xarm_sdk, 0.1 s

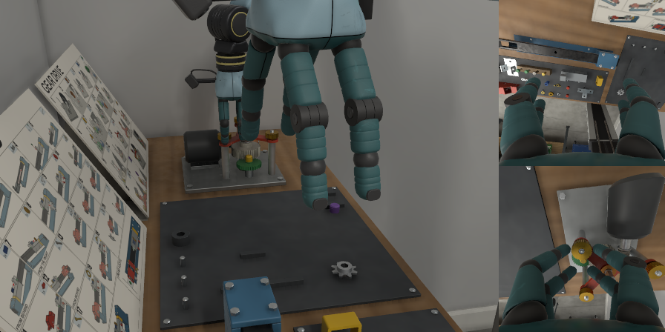R 375 -435 960, 0 0 -100, -22 -98 0, 31, tips 18 -23 131, 19 24 131, -19 16 129, -19 -16 129. L 489 163 1156, 0 0 -100, 0 -100 0, 112, tips 19 66 131, 19 -66 131, -19 -66 131, -19 66 131. Base. Camera 627 473 1286, -28 -88 -39, -95 31 -2
right.set_servo_cartesian([374.8, -434.8, 959.5, -179.8, -0.1, -12.8])
right.set_gripper_position(235)
right.move_thumb(18.4, -23.5, 131.0)
right.move_index(18.6, 23.6, 131.3)
right.move_middle(-18.6, 15.9, 129.1)
right.move_ring(-18.6, -16.0, 129.1)
left.set_servo_cartesian([488.9, 162.6, 1156.1, -180.0, 0.1, 0.0])
left.set_gripper_position(850)
left.move_thumb(18.6, 66.1, 131.0)
left.move_index(18.6, -66.1, 131.0)
left.move_middle(-18.6, -66.1, 131.0)
left.move_ring(-18.6, 66.2, 131.0)
base.move(0.0, 0.0, 0.0)

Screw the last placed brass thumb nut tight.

right.set_servo_cartesian([375.2, -446.3, 959.7, -179.8, -0.1, 23.7])
right.set_gripper_position(226)
right.move_thumb(18.4, -22.5, 131.0)
right.move_index(18.6, 22.6, 131.3)
right.move_middle(-18.6, 21.9, 131.1)
right.move_ring(-18.6, -22.0, 131.1)
left.set_servo_cartesian([488.9, 162.7, 1156.0, -180.0, 0.1, 0.0])
base.move(-0.1, 0.0, 0.0)
